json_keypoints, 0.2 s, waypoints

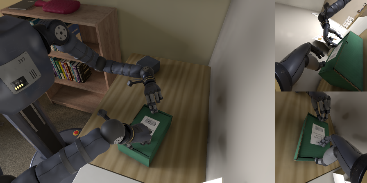R 562 60 871, 1 -3 -100, 41 91 -2, 51, tips 15 13 124, 24 78 125, 6 81 125, -10 40 66, -22 39 60. L 564 230 888, 60 -54 -59, -16 64 -75, 14, tips 15 -33 124, 24 -63 126, 6 -63 126, -10 -40 66, -21 -40 59. Base. Camera 718 -240 1505, -32 63 -71, 89 45 -1
{"right": {"points": [560.5, 63.6, 991.4, 547.1, 28.1, 872.1, 576.4, 92.8, 870.8], "thumb": [15.0, 13.3, 124.2], "index": [23.8, 77.9, 125.4], "middle": [6.3, 80.6, 125.4], "ring": [-9.6, 40.3, 66.1], "little": [-21.6, 39.2, 59.8]}, "left": {"points": [492.0, 294.6, 958.8, 561.0, 241.0, 874.8, 566.5, 218.8, 900.5], "thumb": [15.0, -33.4, 124.3], "index": [23.7, -62.7, 125.6], "middle": [6.0, -62.9, 125.7], "ring": [-10.0, -40.4, 66.1], "little": [-21.0, -39.6, 59.1]}, "base": [0.0, 0.0, 0.000]}

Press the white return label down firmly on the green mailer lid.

{"right": {"points": [564.8, 65.7, 982.2, 546.5, 26.7, 864.1, 578.0, 94.8, 860.6], "thumb": [15.3, 13.7, 124.2], "index": [24.5, 86.2, 125.7], "middle": [6.2, 80.1, 125.6], "ring": [-9.6, 40.3, 66.2], "little": [-21.4, 39.2, 59.9]}, "left": {"points": [494.2, 292.9, 960.6, 559.7, 243.8, 871.7, 568.3, 225.0, 893.4], "thumb": [15.0, -34.4, 123.3], "index": [23.7, -59.7, 124.6], "middle": [6.0, -59.9, 124.7], "ring": [-10.1, -40.5, 65.6], "little": [-21.6, -39.5, 58.7]}}
